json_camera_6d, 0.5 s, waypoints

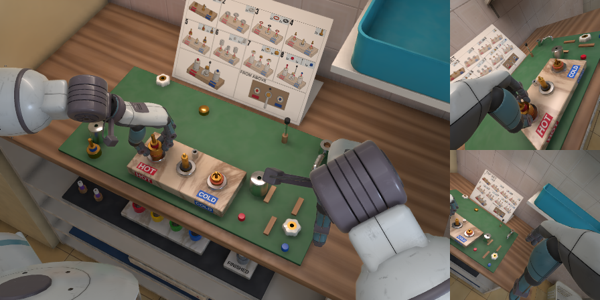R 177 81 784, 1 60 80, 39 -74 55, 119, tips 21 -14 152, 30 130 154, 6 130 155. L -178 -10 1208, 0 59 80, -85 43 -31, 26, tips 22 -34 153, 34 -81 154, 8 -80 154. Base. Camera 1043, -1 -60 -80
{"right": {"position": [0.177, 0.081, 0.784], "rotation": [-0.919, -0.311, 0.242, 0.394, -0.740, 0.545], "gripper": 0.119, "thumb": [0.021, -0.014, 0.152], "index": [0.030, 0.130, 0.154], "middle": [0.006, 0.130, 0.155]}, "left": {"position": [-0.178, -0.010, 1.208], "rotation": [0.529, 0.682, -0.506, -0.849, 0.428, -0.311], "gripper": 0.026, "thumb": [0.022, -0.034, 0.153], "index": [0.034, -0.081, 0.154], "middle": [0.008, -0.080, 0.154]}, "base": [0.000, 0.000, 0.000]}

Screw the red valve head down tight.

{"right": {"position": [0.177, 0.080, 0.783], "rotation": [-0.919, -0.311, 0.242, 0.394, -0.741, 0.544], "gripper": 0.119, "thumb": [0.021, -0.014, 0.152], "index": [0.030, 0.130, 0.154], "middle": [0.006, 0.130, 0.155]}, "left": {"position": [-0.176, -0.012, 1.207], "rotation": [-0.183, 0.788, -0.587, -0.983, -0.136, 0.124], "gripper": 0.012, "thumb": [0.023, -0.056, 0.146], "index": [0.033, -0.071, 0.151], "middle": [0.008, -0.073, 0.150]}, "base": [0.000, 0.000, 0.000]}
